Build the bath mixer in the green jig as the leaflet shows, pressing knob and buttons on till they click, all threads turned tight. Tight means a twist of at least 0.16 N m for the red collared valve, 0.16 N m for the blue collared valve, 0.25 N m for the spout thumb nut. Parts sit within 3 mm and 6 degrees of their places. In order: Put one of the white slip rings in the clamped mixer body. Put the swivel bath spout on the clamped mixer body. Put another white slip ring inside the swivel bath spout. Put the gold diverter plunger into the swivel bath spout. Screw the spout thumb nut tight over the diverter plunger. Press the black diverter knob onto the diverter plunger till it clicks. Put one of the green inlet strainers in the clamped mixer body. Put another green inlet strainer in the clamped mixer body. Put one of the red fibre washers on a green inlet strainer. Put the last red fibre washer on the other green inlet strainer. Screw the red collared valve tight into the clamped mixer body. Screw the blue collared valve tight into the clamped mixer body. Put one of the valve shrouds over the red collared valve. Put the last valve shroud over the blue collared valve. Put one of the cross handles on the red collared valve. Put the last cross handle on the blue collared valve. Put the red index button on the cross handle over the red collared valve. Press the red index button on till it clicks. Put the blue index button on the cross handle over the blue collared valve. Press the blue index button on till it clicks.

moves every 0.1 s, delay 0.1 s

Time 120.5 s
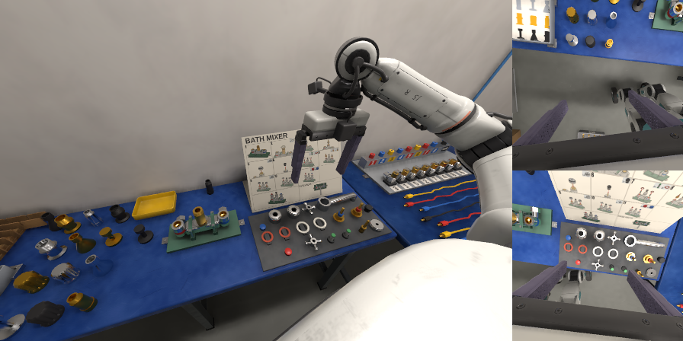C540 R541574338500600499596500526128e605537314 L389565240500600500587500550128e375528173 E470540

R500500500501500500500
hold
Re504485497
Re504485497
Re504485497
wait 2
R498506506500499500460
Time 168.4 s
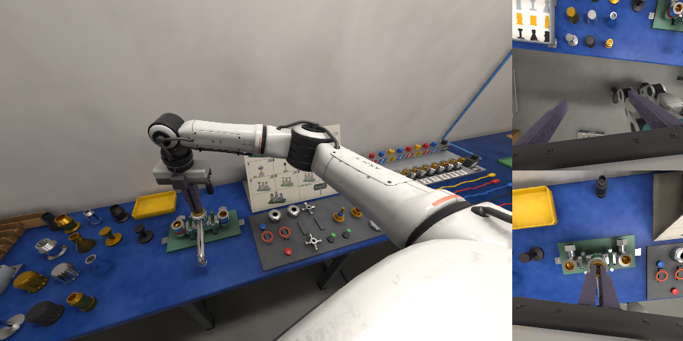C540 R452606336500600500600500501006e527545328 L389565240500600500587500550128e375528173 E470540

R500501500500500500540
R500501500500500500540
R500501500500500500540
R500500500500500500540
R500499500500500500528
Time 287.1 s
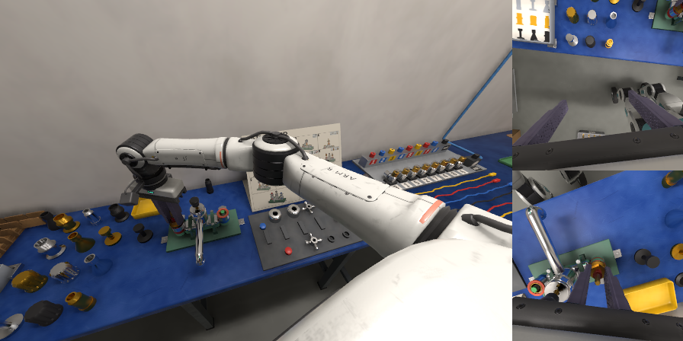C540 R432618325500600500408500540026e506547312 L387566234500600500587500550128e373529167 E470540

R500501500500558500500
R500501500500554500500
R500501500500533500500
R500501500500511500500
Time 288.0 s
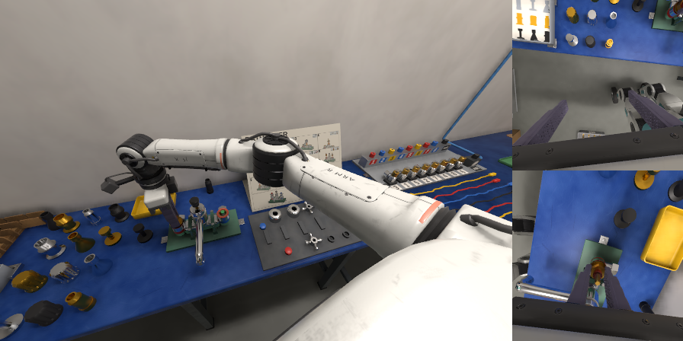C540 R432618325500600500460500592026e506547312 L387566234500600500587500550128e373529167 E470540

hold
hold
hold
R500500500500495500500
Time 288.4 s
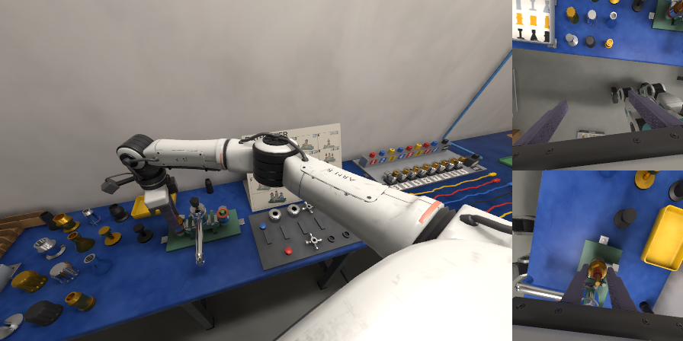C540 R432618325500600500460500592038e506547312 L388566234500600500587500550128e373529167 E470540

R500500500500475500500
R500499500500454500500
R500499500500445500500
R500500500500443500500
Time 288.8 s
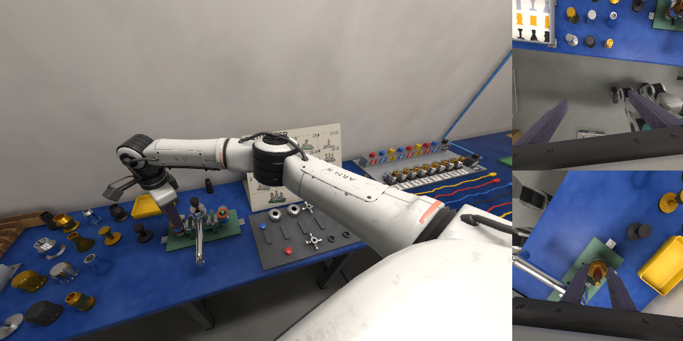C540 R432618325500600500416500554038e506547312 L387566234500600500587500550128e373529167 E470540

R500500500500443500500
R500500500500443500500
R500500500500443500500
R500500500500443500500
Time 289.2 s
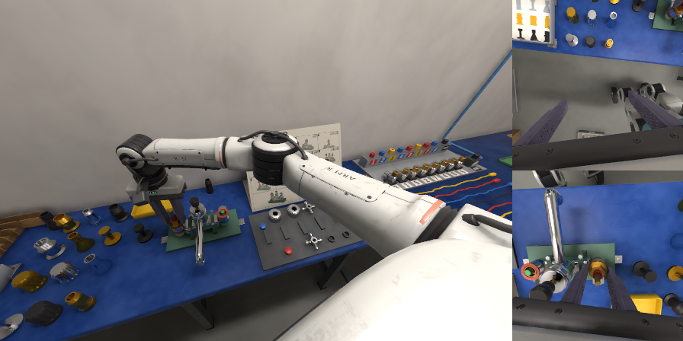C540 R432618325501600500404500471038e506546312 L387566234500600500587500550128e373529167 E470540

R500500500500443501500
R500500500500443501500
R501500501500443500500
R500500500500442500500
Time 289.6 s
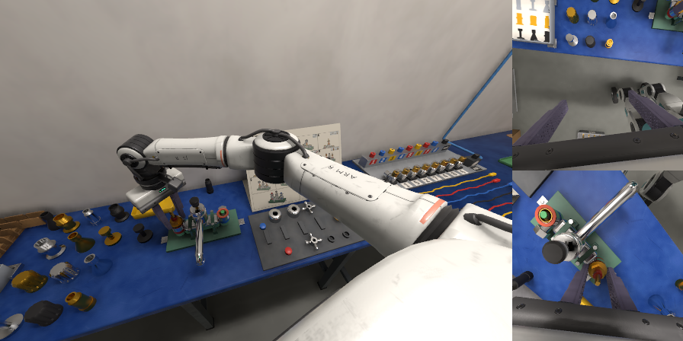C540 R432618325500600500461500408038e506545313 L388566234500600500587500550128e373529167 E470540

R500500500500443500500
R500500500500443500500
R500500500500443500500
R500500500500443500500
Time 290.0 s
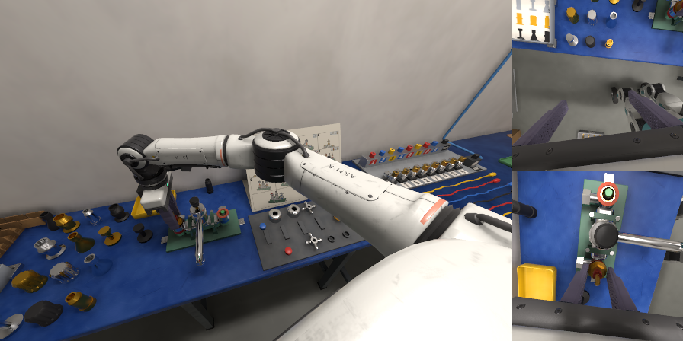C540 R432618325500600500545500411038e506545313 L387566234500600500587500550128e373529167 E470540

R500500500500443500500
R499500500500443500500
R499500500500443500500
R500500500500443500500
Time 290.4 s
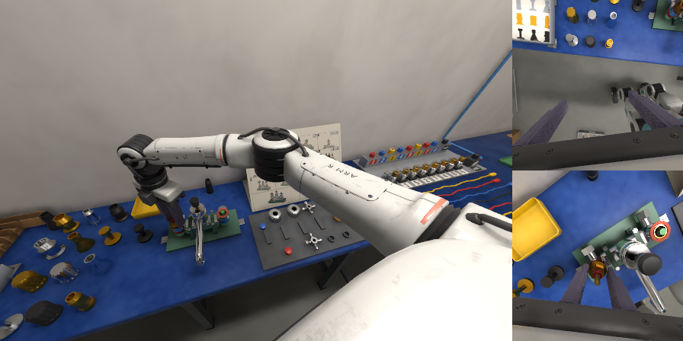C540 R432618325500600500597500477038e506544312 L387566234500600500587500550128e373529167 E470540

R500500500500443500500
R500500500500443500500
R500500500500443500500
R500500500501446500500
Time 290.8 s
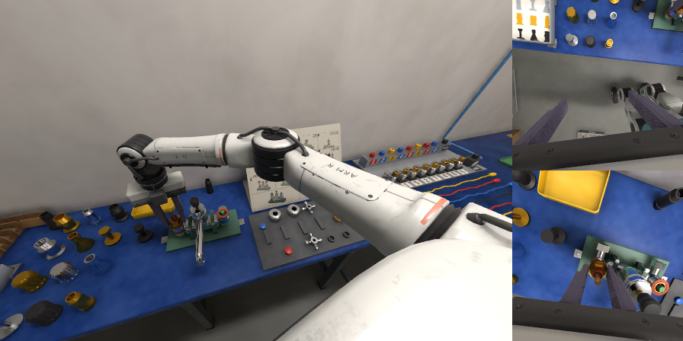C540 R432618325500600500580501560038e506544312 L387566234500600500587500550128e373529167 E470540

R500500501501467500500
R500500501500489499500
R500500500
R500500499500500500500
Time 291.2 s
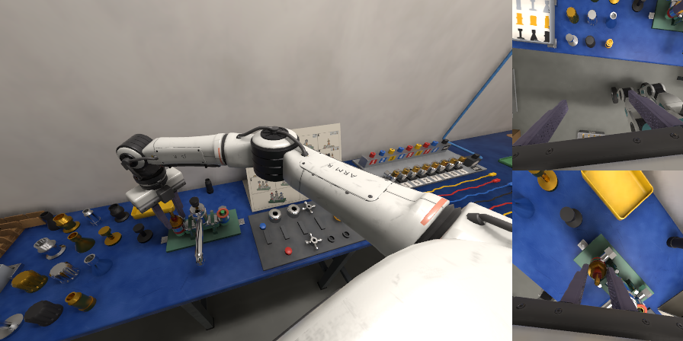C540 R432618325500600500559500581038e505544312 L387566234500600500587500550128e373529167 E470540

hold
hold
R500500501500500500481
hold
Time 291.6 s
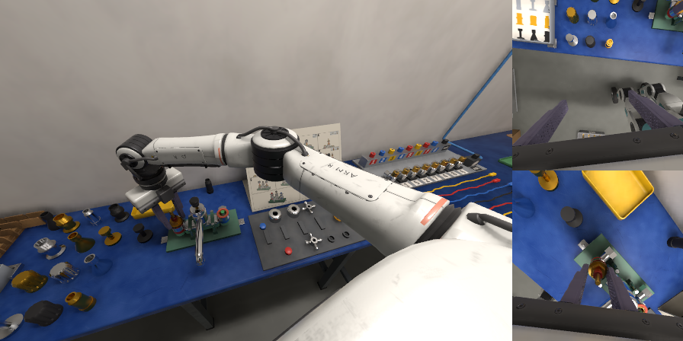C540 R432618325500600500558500581038e506544312 L387566234500600500587500550128e373529167 E470540

hold
hold
hold
R500500500
